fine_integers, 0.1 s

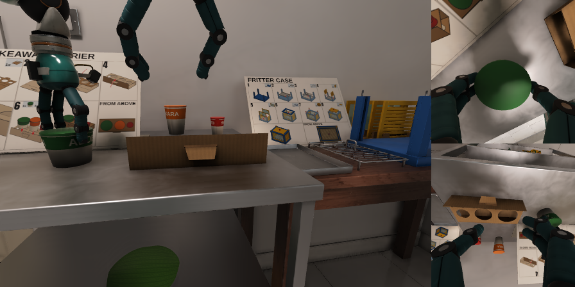R 381 270 177, 30 40 -87, -79 62 1, 66, tips 0 -42 146, 12 41 147, -12 41 147. L 326 525 64, 1 0 -100, 9 -100 0, 80, tips 0 50 145, 12 -46 147, -12 -47 146. Base. Head 34 13. Camera 169 53 136, 80 55 -23, 57 -82 0
38082,26964,17747,-11626,23872,3194,6646,0,-4243,14555,1151,4104,14687,-1151,4123,14687,32595,52459,6351,31351,1355,80,7953,0,5030,14517,1152,-4612,14660,-1151,-4654,14647,0,0,0,6006,2331

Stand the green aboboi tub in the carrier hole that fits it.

38079,26961,17750,-11625,23871,3195,6637,0,-4212,14553,1152,4153,14699,-1151,4099,14683,32595,52458,6951,31353,1351,80,6453,0,4030,14517,1152,-3812,14660,-1152,-3754,14647,1,0,0,5996,2324
